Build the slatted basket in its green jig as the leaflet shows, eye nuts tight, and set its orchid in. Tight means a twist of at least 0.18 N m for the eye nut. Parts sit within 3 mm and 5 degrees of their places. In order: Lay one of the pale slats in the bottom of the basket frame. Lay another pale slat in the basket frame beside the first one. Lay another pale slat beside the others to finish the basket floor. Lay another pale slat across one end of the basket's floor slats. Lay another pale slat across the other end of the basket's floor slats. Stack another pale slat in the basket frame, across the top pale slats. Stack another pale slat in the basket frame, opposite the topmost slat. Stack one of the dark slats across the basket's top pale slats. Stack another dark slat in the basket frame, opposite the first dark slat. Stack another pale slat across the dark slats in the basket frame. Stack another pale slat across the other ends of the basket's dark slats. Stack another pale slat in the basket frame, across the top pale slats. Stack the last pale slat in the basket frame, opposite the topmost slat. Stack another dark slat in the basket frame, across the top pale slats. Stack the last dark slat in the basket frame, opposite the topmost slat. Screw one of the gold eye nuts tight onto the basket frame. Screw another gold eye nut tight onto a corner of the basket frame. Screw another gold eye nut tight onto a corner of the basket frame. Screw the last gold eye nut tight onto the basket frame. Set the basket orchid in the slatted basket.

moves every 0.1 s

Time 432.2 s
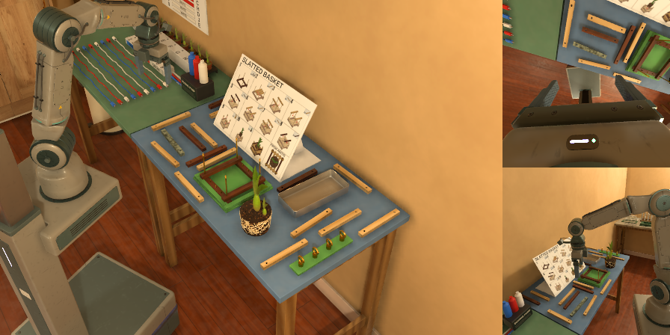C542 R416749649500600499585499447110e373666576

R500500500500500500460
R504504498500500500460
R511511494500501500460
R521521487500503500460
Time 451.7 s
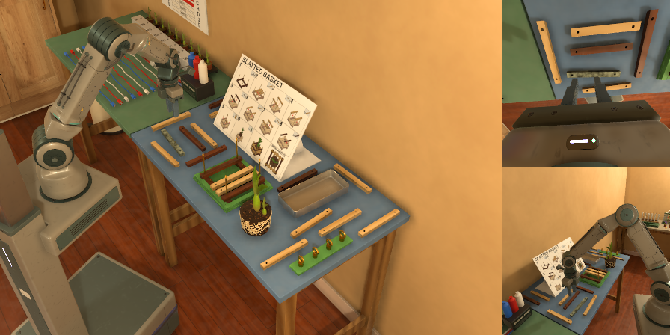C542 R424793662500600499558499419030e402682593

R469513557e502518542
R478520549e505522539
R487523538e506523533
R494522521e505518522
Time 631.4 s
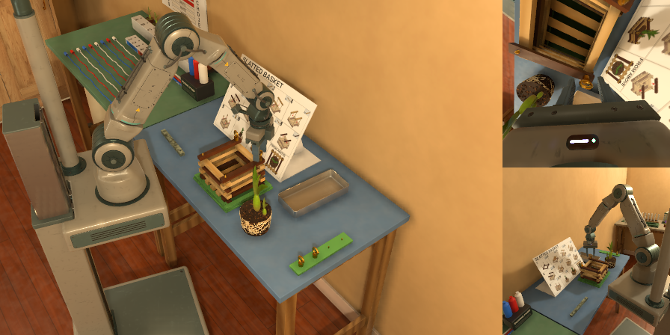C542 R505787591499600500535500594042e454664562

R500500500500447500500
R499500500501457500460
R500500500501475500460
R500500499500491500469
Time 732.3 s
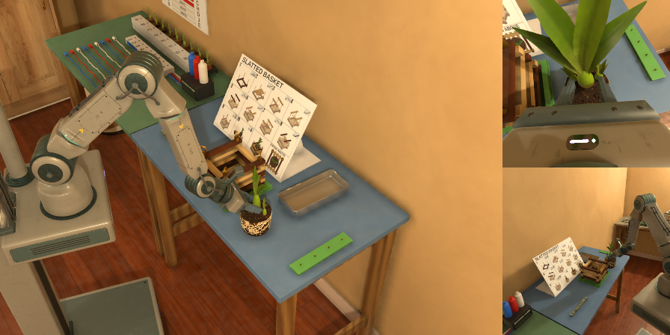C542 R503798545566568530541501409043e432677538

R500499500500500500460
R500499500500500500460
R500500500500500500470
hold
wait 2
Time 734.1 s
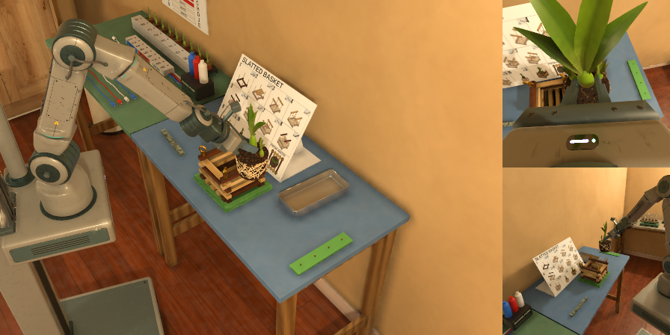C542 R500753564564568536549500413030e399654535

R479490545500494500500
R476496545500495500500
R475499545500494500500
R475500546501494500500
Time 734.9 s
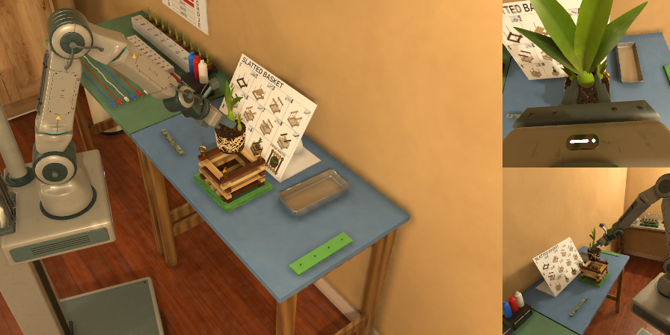C542 R482758595559568543559501419030e393652545

R500526501
R500518499
R499508499
hold
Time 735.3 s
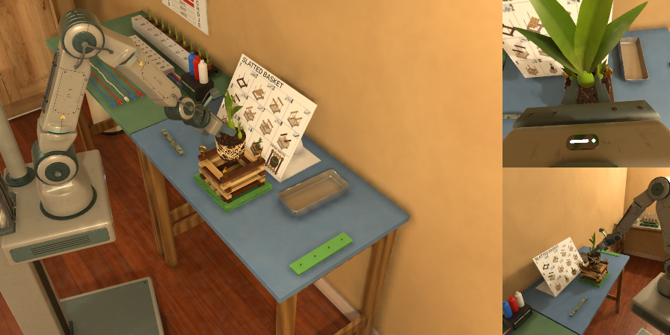C542 R483764596559568544559501419030e398655550

hold
R500499499500501499500
hold
hold
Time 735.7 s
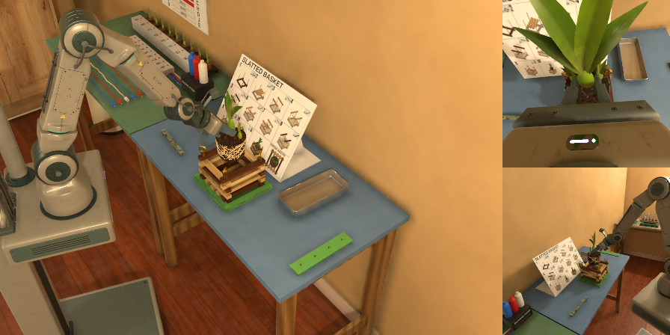C542 R483764595559568543558501419030e398655550

hold
R500509500500499500500
R500519500500498500500
R500527500e519511516
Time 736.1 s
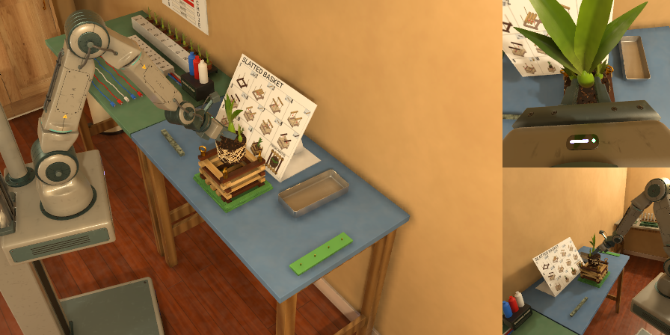C542 R483769595559568544560501420030e401656552

R500529499e519513519
R499531500
R499531500
R499529499
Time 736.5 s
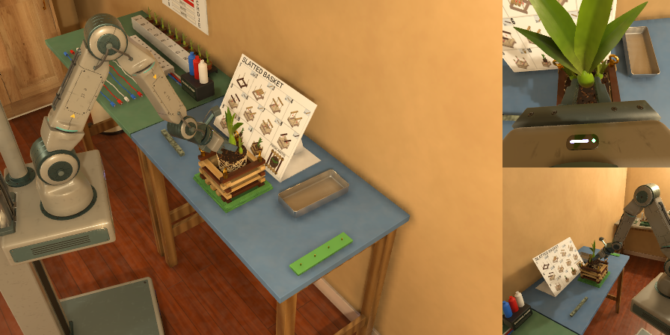C542 R483782596558568544560501420030e409663560

R499525499
R500519499
R500513500
hold
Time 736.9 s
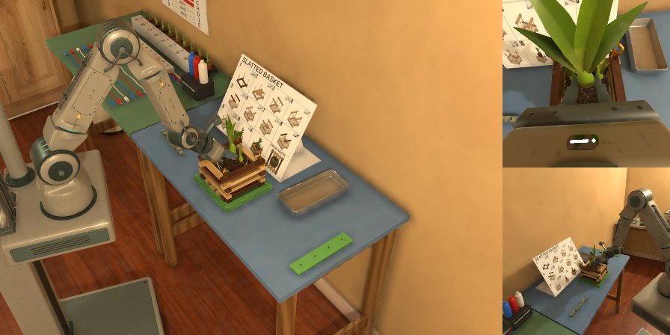C542 R483789595558568544560501420030e415668564

R499501500
hold
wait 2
R500501500
R500502500
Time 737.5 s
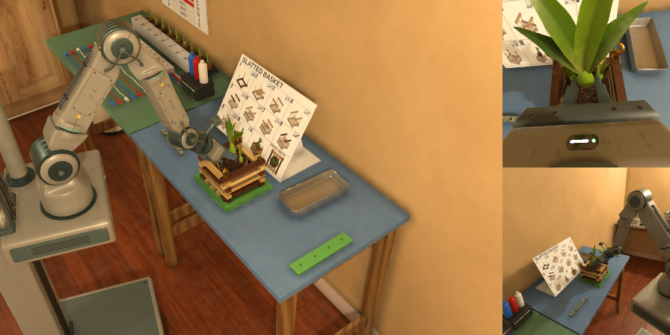C542 R483789596558568544560501420030e416668564

R500504500
R500499500
hold
hold
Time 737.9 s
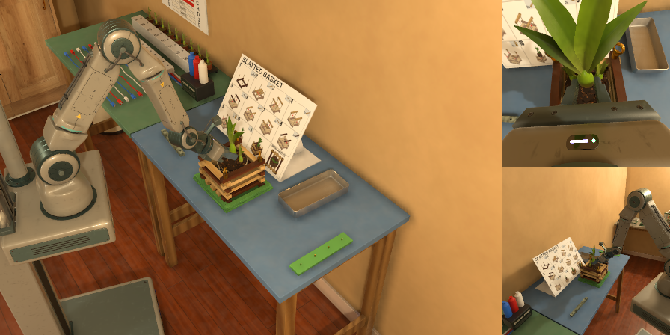C542 R483789596558568544560501420030e416668564

R499500499
hold
hold
R500497500
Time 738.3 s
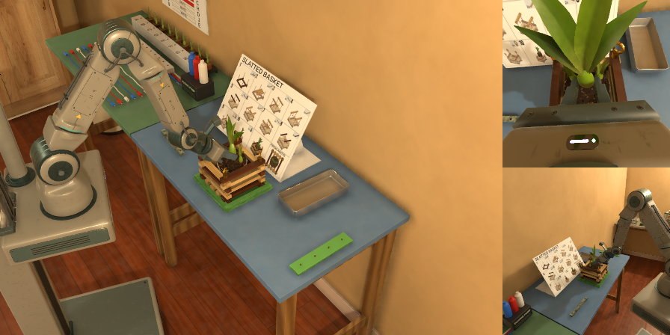C542 R482789595559568544560501420030e416668564

R500495500
R499495500500499500500
R498498499
R499500499
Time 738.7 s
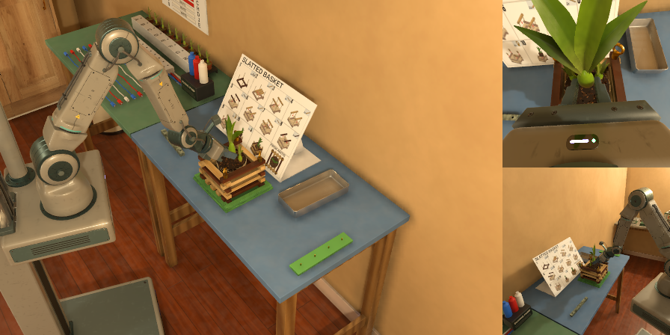C542 R482788595558568545560501420030e415667563

R500502499
R500502499
R500502499
hold
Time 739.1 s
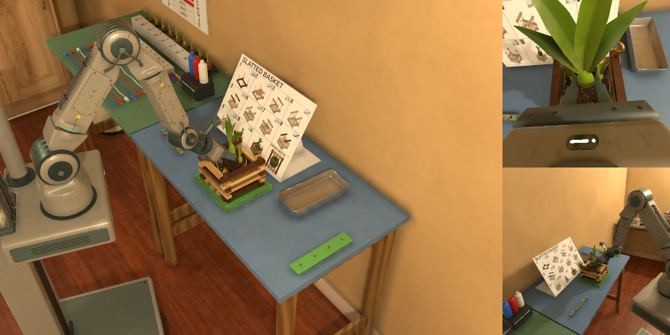C542 R482789595558568545560501420030e416668563

R500500500
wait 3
R500500500500500500513
hold
hold
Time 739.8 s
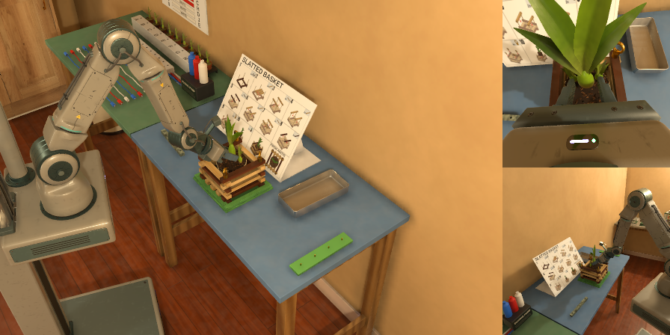C542 R482789595558568545560501420043e416668564

hold
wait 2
R497497498
R494493495
R489486491
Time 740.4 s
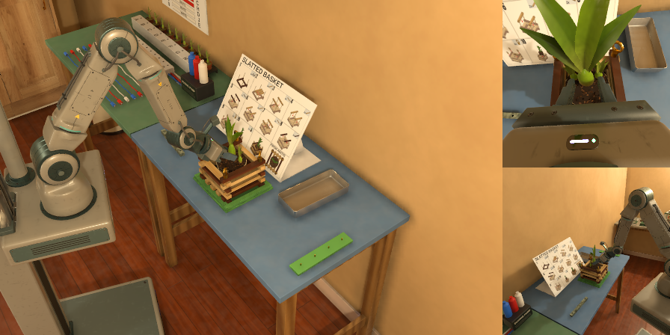C542 R481788594558568545560501420043e415667563

R483481488
R478474485
R476469482
R477464483
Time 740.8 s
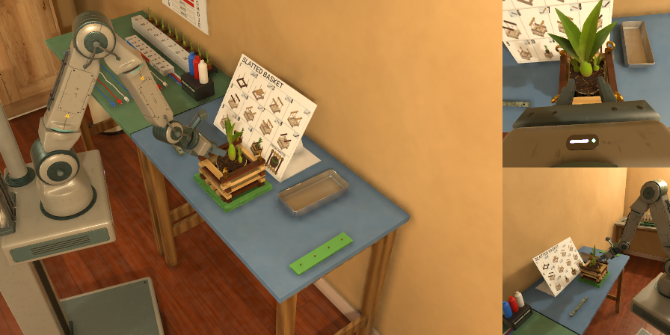C542 R472777587558568544560501420043e404659555

R480462485
R485465489
R490474492
R495485496
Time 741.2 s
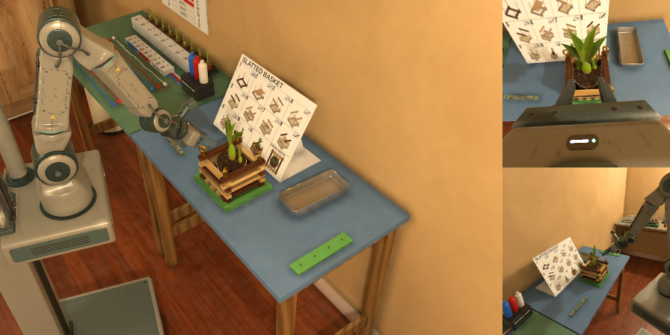C542 R466764583558568544560500420043e387651545

hold
hold
R500500500
hold
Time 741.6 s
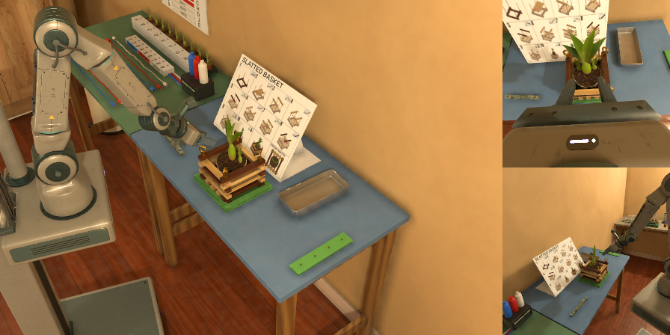C542 R466763583558568544560500420043e385650544

hold
hold
hold
hold
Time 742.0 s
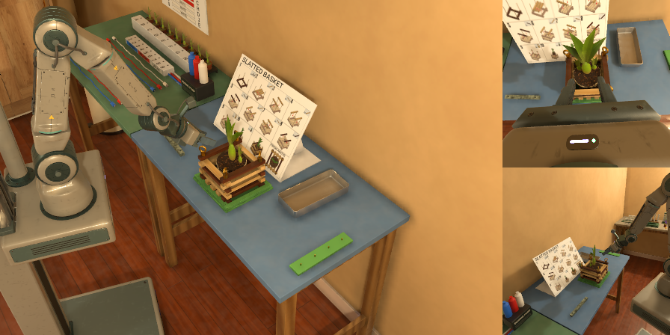C542 R466763583558568544560500420043e385650544

hold
hold
hold
hold
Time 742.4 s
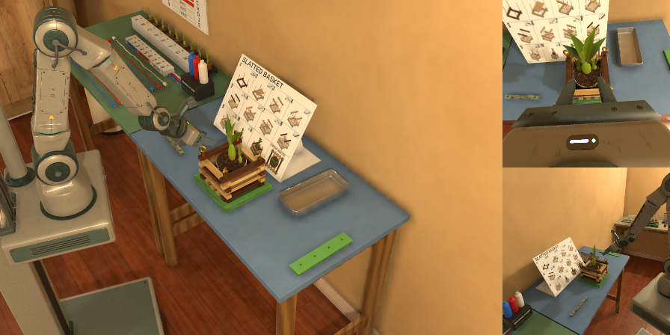C542 R466763583558568544560500420043e385650544

done
